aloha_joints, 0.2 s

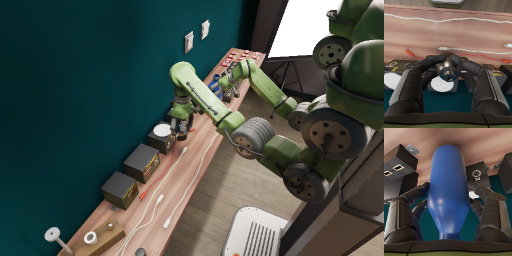R joints 16 -34 56 95 147 93 69, 509 -342 117, 59 -25 -77, 40 92 0, 66, tips 19 -40 146, 18 43 147, -18 44 147, -18 -42 147. L joints -20 -2 81 33 120 147 52, 515 36 149, 0 0 -100, -3 100 0, 5, tips 20 10 142, 18 -11 143, -18 -24 146, -18 29 147. Torso joints 746. Base. Camera 214 621 766, 30 -67 -68, -91 -42 2
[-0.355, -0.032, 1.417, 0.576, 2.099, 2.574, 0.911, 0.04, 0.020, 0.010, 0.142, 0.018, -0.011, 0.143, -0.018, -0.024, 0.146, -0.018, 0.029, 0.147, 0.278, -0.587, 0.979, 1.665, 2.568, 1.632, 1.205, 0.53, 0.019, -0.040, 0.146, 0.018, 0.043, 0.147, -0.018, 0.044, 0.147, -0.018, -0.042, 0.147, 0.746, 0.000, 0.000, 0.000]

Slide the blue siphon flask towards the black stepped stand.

[-0.338, 0.178, 1.230, 0.531, 2.150, 2.509, 0.947, 0.00, 0.018, -0.003, 0.135, 0.018, 0.015, 0.127, -0.018, 0.015, 0.126, -0.018, -0.016, 0.125, 0.335, -0.556, 0.972, 1.639, 2.607, 1.620, 1.160, 0.41, 0.018, -0.010, 0.139, 0.018, 0.002, 0.136, -0.018, 0.002, 0.136, -0.018, -0.002, 0.136, 0.746, 0.000, 0.000, 0.000]
